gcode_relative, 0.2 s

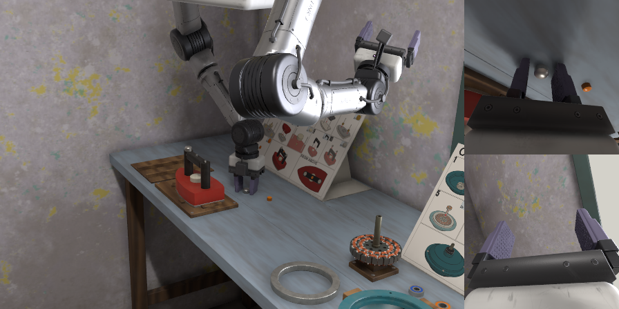R 230 -275 515, 76 17 62, 30 -95 -12, 94. L 229 163 15, 0 0 -100, 38 -92 0, 36. Base. Camera -880 -968 696, 64 69 -34, 74 -68 1

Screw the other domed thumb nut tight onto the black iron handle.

T2 G91 G1 X0.3 Y-0.1 Z-1.2
